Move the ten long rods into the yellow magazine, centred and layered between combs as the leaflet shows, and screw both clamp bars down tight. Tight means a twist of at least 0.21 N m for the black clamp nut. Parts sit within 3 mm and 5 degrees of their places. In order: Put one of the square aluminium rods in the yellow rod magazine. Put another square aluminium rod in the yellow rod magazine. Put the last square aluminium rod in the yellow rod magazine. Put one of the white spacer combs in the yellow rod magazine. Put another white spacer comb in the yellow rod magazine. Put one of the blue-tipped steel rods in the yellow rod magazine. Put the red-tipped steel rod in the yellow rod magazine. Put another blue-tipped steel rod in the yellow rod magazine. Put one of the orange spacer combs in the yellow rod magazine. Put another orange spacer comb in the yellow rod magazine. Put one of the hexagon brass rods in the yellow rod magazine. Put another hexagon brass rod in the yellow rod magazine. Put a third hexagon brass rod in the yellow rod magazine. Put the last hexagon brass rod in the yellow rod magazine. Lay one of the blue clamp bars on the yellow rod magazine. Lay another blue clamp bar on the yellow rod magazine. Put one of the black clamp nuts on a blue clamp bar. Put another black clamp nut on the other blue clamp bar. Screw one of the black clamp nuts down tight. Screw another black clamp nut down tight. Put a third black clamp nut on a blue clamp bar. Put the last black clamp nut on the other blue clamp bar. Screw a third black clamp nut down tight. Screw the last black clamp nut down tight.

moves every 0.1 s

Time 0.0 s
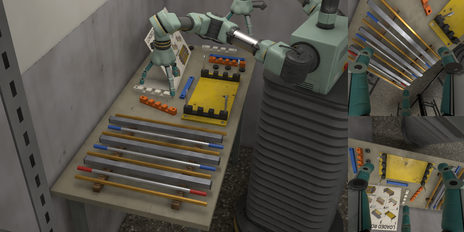C536 R573697677500600500442500418142t500418647i571541647m429541647e617647730 L491712596500600500558500582142t500582647i571459647m429459647e542674640

R502499500 L502499500
B501501504
B504502515
B507505530
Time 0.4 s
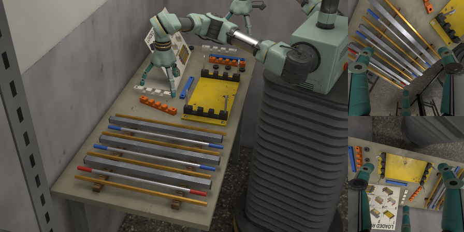C536 R571697675500600500445500417142t500418647i571541647m429541647e614647730 L491712592500600500555500583142t500582647i571459647m429459647e541674638

B510508545
B513510557
R498499496 L498500496 B516511566
B517512572
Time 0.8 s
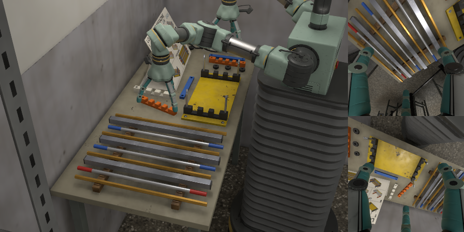C536 R554697660500600500460500408142t500418647i571541647m429541647e591648723 L490712565500600500540500592142t500582647i571459647m429459647e532674621

B518513575
B517513574
B516512569
B514511561
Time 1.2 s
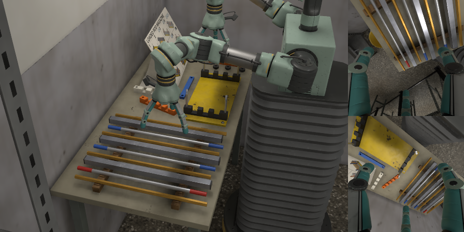C536 R539697639500600500480500402142t500418647i571541647m429541647e562647708 L496712532500600500520500598142t500582647i571459647m429459647e526674596

B512509550
B509506537
B505504522
hold
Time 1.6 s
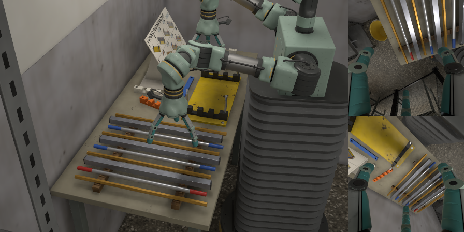C536 R534697628500600500489500401142t500418647i571541647m429541647e547647697 L501712518500600500511500599142t500582647i571459647m429459647e524674581

hold
hold
hold
hold
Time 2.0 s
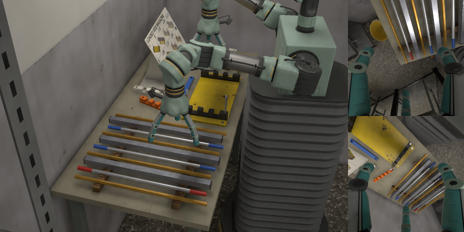C536 R534697629500600500489500401142t500418647i571541647m429541647e547647697 L501712519500600500511500599142t500582647i571459647m429459647e524674581

R497503498500494500500t500502500i498499500m502499500
R495508497500488500500t500511500i491495500m509495500
R491514495500479500500t500512500i490494500m510494500 L502498501
R488518494500472500500t500510499i491495499m509495499
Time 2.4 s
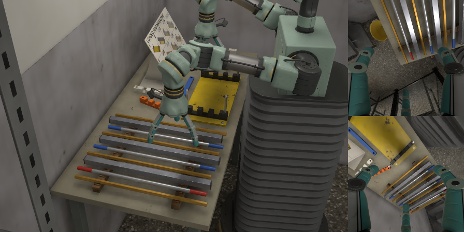C536 R532701627501600500507500400125t500429647i561535647m439535647e546649696 L501712518500600500511500599142t500582647i571459647m429459647e524674581

R485521493500467500500t500507499i491495499m509495499
R483523492500464500500t500505500i490494500m510494500
R482525491499463501500t500505500i489494500m511494500
R482525491499462501500t500506500i489494500m511494500
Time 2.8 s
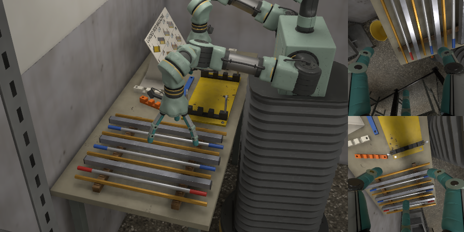C536 R525710624501600500550500414102t500437646i549529647m451529647e543653692 L501712518500600500511500599142t500582647i571459647m429459647e524674581

R483525492499463501500t500508500i490494500m510494500
R483525492500463500500t500508500i490494500m510494500
R483524491500463500500t500509500i490494500m510494500
R483524491500462501500t500509500i490494500m510494500
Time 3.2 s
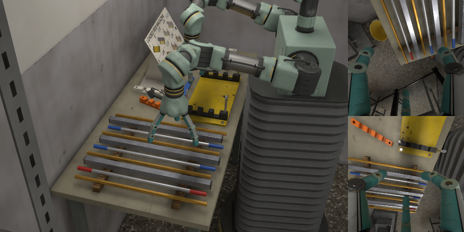C536 R518719620501600500585499447076t500447646i537521647m463521647e540657688 L501712518500600500511500599142t500582647i571459647m429459647e524674581

R483525491500462501500t500509500i490494500m510494500
R483525492500462501500t500512500i496497500m504497500
R482525491500462500500t500512500i496497500m504497500
R482524492499463500500t500512500i496498500m504498500
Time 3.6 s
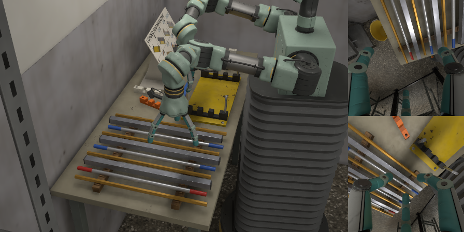C536 R511729617501600500600499493056t500462647i530517647m470517647e538662682 L501712518500600500511500599142t500582647i571459647m429459647e524674581

R483524491499463500500t500502500i494497499m506497499
R483525492499463501500t500511497i482490494m518490494
R483524491500462501500t500502499i498499499m502499499
R482525492500462501500t500512497i489494496m511494496
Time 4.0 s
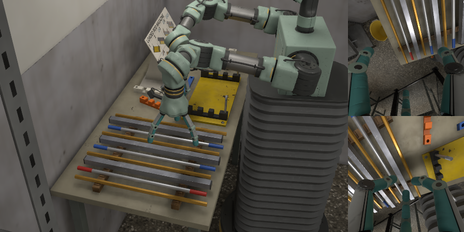C536 R504738613501600500592499539035t500469645i520511644m480511644e536668676 L501712518500600500511500599142t500582647i571459647m429459647e524674581

R482524491500462501500t500499502i509505503m491505503
R483525492499462501500
R483524492499462501500i509505503m491505503
R483525492500463500500
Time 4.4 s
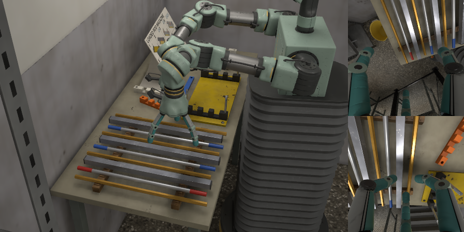C536 R497748610501600500563500578046t500469647i527515646m473515646e534674669 L501712518500600500511500599142t500582647i571459647m429459647e524674581

R484526493500466500500
R487527493500470500500
R491526496499478501500
R494524497499485501500
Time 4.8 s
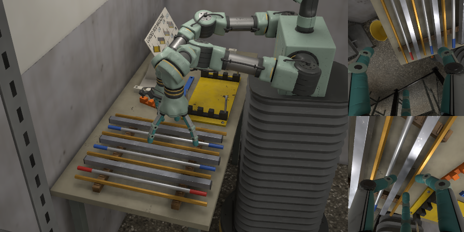C536 R492758607501600500533500595047t500469647i527515647m473516647e534681662 L501712518500600500511500599142t500582647i571459647m429459647e524674581

R498518500500493501500
R500511500500497501500
R502505501
R502501501
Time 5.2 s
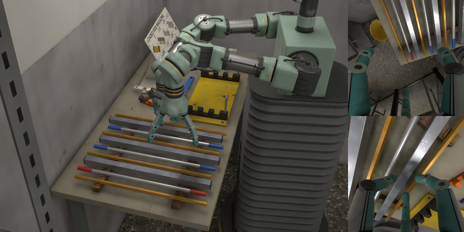C536 R491763607500600500528500596047t500469647i527515647m473516647e534685661 L501712518500600500511500599142t500582647i571459647m429459647e524674581

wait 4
R503497502
hold
hold
R502498501
hold
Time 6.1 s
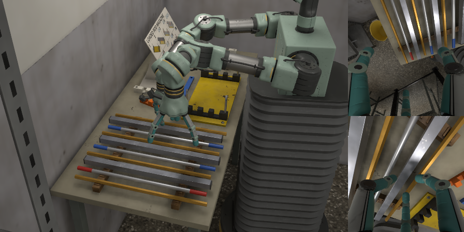C536 R491763607500600500528500596047t500469647i527516647m473516647e534685661 L501712518500600500511500599142t500582647i571459647m429459647e524674581

hold
R502509502
R502519502
R502526502
R502524501
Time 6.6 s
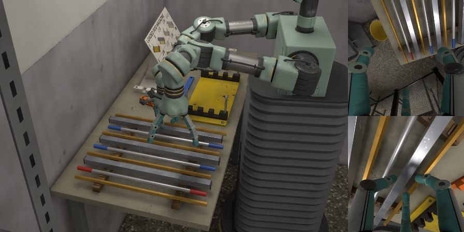C536 R491768608500600500529500596047t500469647i527516647m473516647e534689661 L501712518500600500511500599142t500582647i571459647m429459647e524674581

R502517501
R502511501
hold
hold
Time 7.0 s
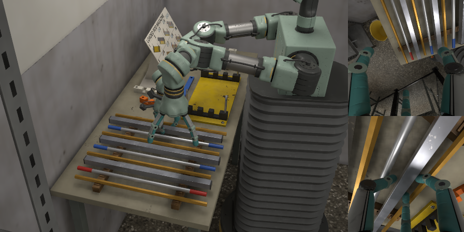C536 R491774608500600500529500596047t500469647i527516647m473516647e534692660 L501712518500600500511500599142t500582647i571459647m429459647e524674581

hold
Rt500506500i496498500m504498500
hold
Rt500506500i495498500m505498500
Ri496497500m504497500
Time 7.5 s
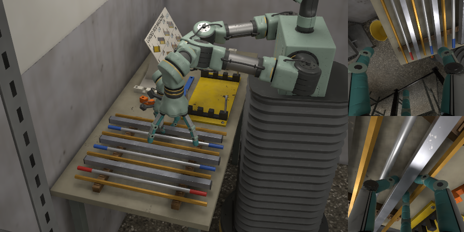C536 R491774608500600500528500596038t500474647i524514647m476514647e534692660 L501712518500600500511500599142t500582647i571459647m429459647e524674581

Rt500500499i496497500m504497500
Ri500499500m505497500
Rm505497500
Rm505497500
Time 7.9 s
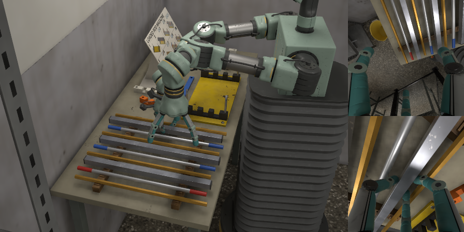C536 R491774608500600500529500596034t500473647i522513647m481512647e534692660 L501712518500600500511500599142t500582647i571459647m429459647e524674581

Rm505496499
Rt500500501m506495499
Rm506495499
Rt500507498i492496497m508494496
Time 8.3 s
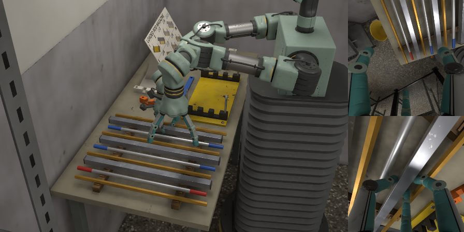C536 R491774608500600500528500596032t500472647i522512647m485510648e534692660 L501712518500600500511500599142t500582647i571459647m429459647e524674581

Rt500519491i478488488m520487486
Rt500529484i468482478m530481475
R501492501t500531483i474483480m527479476
R502480501t500532482i484482487m518479482
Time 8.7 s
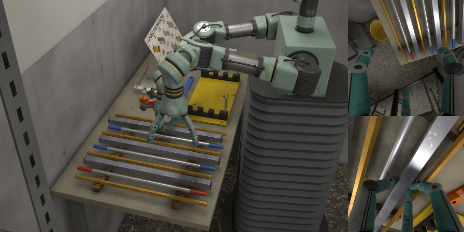C536 R491774608500600500529500596016t500475646i507510641m496510642e534692660 L501712518500600500511500599142t500582647i571459647m429459647e524674581

R502464501i480483483m517478483
R502450501t500530484m517477483
R502440502m516476483
R502436502500499500500m523480478
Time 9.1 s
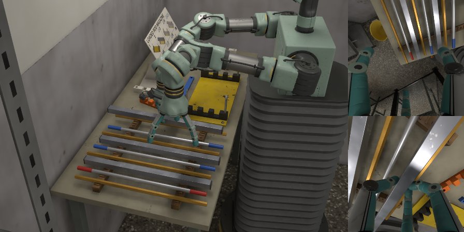C536 R491761608500600500528500596015t500475646i506510641m496509643e534681662 L501712518500600500511500599142t500582647i571459647m429459647e524674581

R505438508500496500500
R511442516500491500500
R516453526500486500500
R520467533500482500500
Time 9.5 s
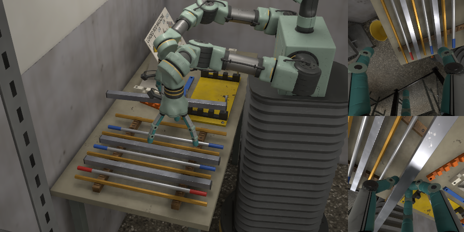C536 R494738612500600500519500598015t500475646i507510641m496509643e536666669 L501712518500600500511500599142t500582647i571459647m429459647e524674581

R521481537500479500500
R522490537500478500500
R522495537500478499500
R522498536500479499500
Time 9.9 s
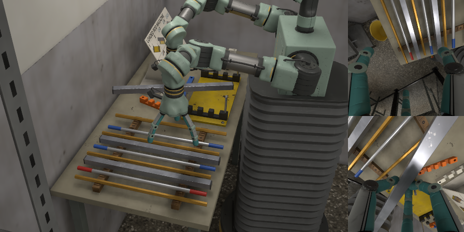C536 R502733626499600500492500600016t500475646i507510641m496509643e539660685 L501712519500600500511500599142t500582647i571459647m429459647e524674581

R521498537500479499500
R522498537500479500500e511499538
R522498537500479500500e512500537
R522498536500479500500
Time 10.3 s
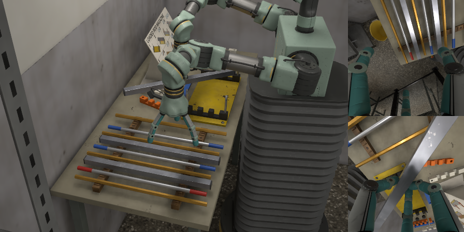C536 R509733639500600500465500594015t500475646i507510641m496509643e543659700 L501712518500600500511500599142t500582647i571459647m429459647e524674581

R521498537500479500500
R522498536500478499500
R522498536500478499500
R522498536500479500500
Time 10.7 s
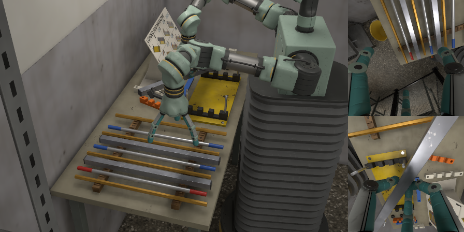C536 R517733652500600499440500580015t500475646i507510641m496509643e550658713 L501712519500600500511500599142t500582647i571459647m429459647e524674581

R522498536501479500500
R522498536501479500500
R521498536500479500500
R521500536500479499500
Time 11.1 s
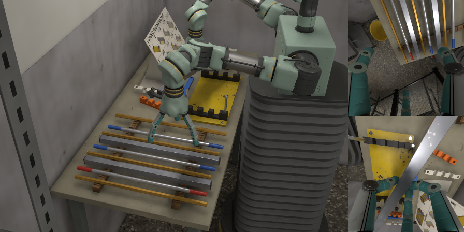C536 R525733666499600500421500561015t500475646i507510641m496509643e559657725 L501712519500600500511500599142t500582647i571459647m429459647e524674581

R522504536500479499500
R522510535501479500500
R520522532500480500500
R517537527500483500500
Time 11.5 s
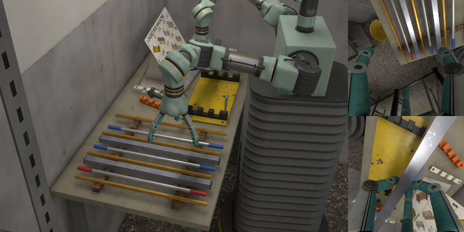C536 R532737679499600500408500538015t500475646i507510641m496509643e569660736 L501712519500600500511500599142t500582647i571459647m429459647e524674581

R512549519500488499500
R507554510
R503548503
R502538499m522479477
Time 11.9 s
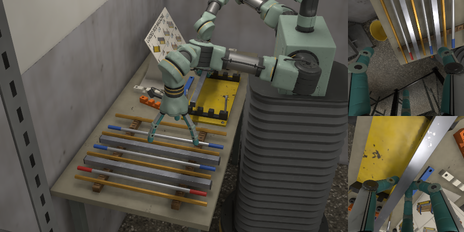C536 R535756684501600500404501528015t500475646i507510641m496509643e569671740 L501712519500600500511500599142t500582647i571459647m429459647e524674581

R501525498
R501515499
R501507500
hold
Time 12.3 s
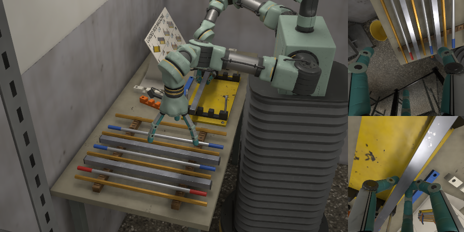C536 R535764684500600500404500528015t500475646i507509641m496509643e567676740 L501712519500600500511500599142t500582647i571459647m429459647e524674581

hold
hold
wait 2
R501498498
hold
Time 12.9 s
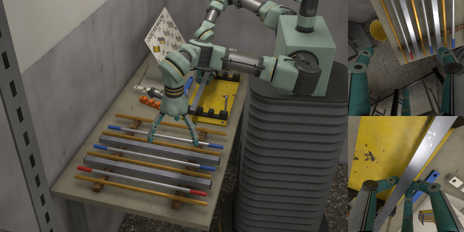C536 R535765684500600500404500528015t500475646i507509641m496509643e567676739 L501712519500600500511500599142t500582647i571459647m429459647e524674581

R501498498
hold
hold
R501504500499501499500
R500510500498502498500
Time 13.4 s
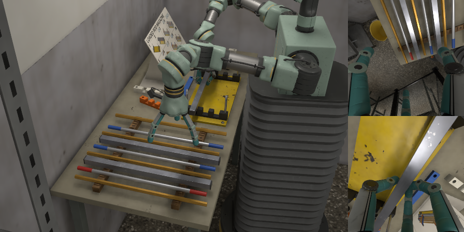C536 R535766684501600499404501529015t500475646i507509641m496509643e567676739 L501712519500600500511500599142t500582647i571459647m429459647e524674581

R500513501498502497500
R500512500
R501514500
R501516499
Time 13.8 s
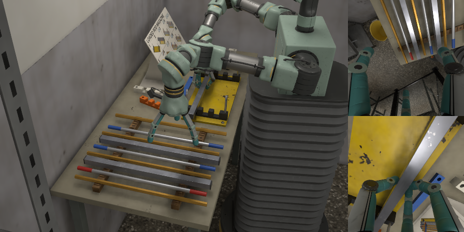C536 R535772684503600497405504530015t500475646i507509641m496509643e566680739 L501712519500600500511500599142t500582647i571459647m429459647e524674581

R501514500m521478477
R501509499
hold
R501500499
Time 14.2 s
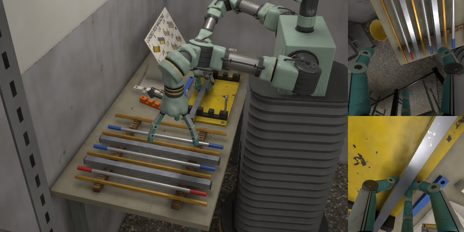C536 R535775684503600498405504530015t500475646i507509641m496509642e565683739 L501712519500600500511500599142t500582647i571459647m429459647e524674581

Rm522480478
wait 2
R501500499t500516493i489491492m512489490
Rt500499500i499500500m501500500
Rt500499500i501501500m499501500
Rt500498500i502501500m498501500
Rt500497500i503501500m497501500
Rt500494500i509503502m489504501
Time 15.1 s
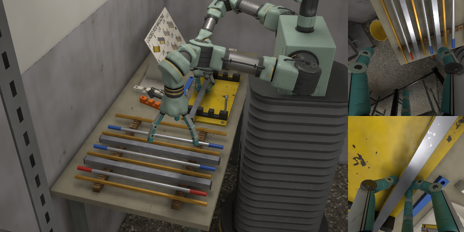C536 R535775684503600497405504530022t500471646i509511642m494511643e565683738 L501712519500600500511500599142t500582647i571459647m429459647e524674581

Rt500494500i513504503m481506502
Rt500498500i513503504m484504503
Rt500503500i509502503m490501502
Ri505501502
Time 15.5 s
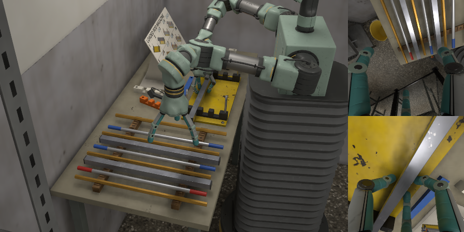C536 R535775684503600497405504530043t500467646i523515646m476516646e565683738 L501712519500600500511500599142t500582647i571459647m429459647e524674581

R501492500i503500501m498500501
R501482500
R501466499501504500500t500499500i503501500m498501500
R501451499501510500500i502501500m498500500e506470501
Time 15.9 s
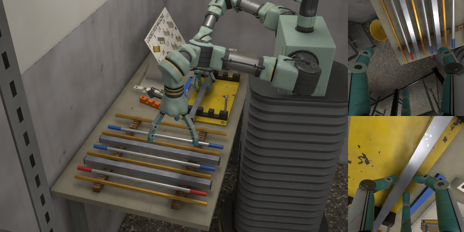C536 R535770684503600498405504531044t500470646i526515647m474516647e566680739 L501712519500600500511500599142t500582647i571459647m429459647e524674581

R498443497501519500500
R493443492501528500500
R483454484501535500500
R472468474502538500500
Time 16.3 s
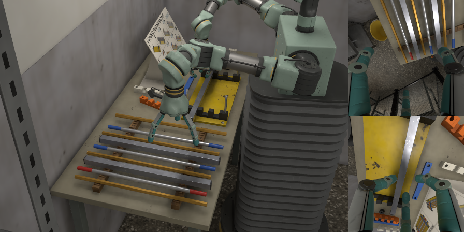C536 R532750682502600498420503559047t500469646i527516647m473515646e568669738 L501712519500600500511500599142t500582647i571459647m429459647e524674581

R461482466502538499500
R454491459502538499500
R450497455501538500500
R449499454501538501500
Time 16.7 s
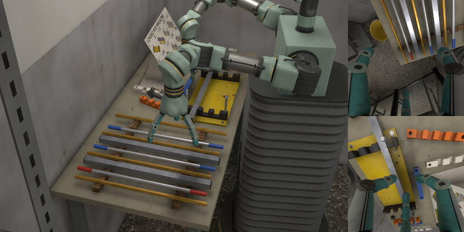C536 R515746668503600499457502590047t500469646i527516647m473515647e554668724 L501712519500600500511500599142t500582647i571459647m429459647e524674581

R449499454501538501500
R449498455501538502500
R449499455501538502500
R449500456501538502500
